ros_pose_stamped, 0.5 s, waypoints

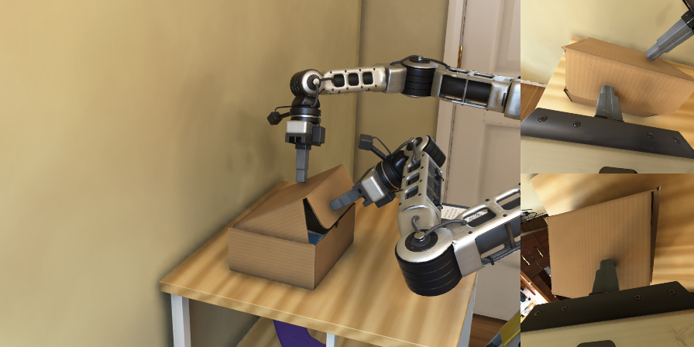R 565 -75 172, -2 35 -94, -18 -92 -34, 0. L 471 30 159, 78 -15 -60, -19 -98 0, 0. Base. Camera 337 1217 652, 23 -91 -34, -97 -24 0
right_pose: {position: {x: 0.5649, y: -0.0748, z: 0.1721}, orientation: {x: -0.980, y: 0.086, z: 0.027, w: 0.176}}
right_gripper: {position: 0.0000}
left_pose: {position: {x: 0.4712, y: 0.0303, z: 0.1591}, orientation: {x: 0.891, y: -0.085, z: 0.444, w: 0.040}}
left_gripper: {position: 0.0000}
base: {forward: 0.0000, left: 0.0000, turn_left: 0.000}

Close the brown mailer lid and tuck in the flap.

right_pose: {position: {x: 0.5650, y: -0.0753, z: 0.1719}, orientation: {x: -0.980, y: 0.086, z: 0.027, w: 0.176}}
left_pose: {position: {x: 0.4775, y: 0.0278, z: 0.1551}, orientation: {x: 0.869, y: -0.082, z: 0.485, w: 0.044}}
left_gripper: {position: 0.0002}
base: {forward: 0.0001, left: 0.0000, turn_left: 0.000}
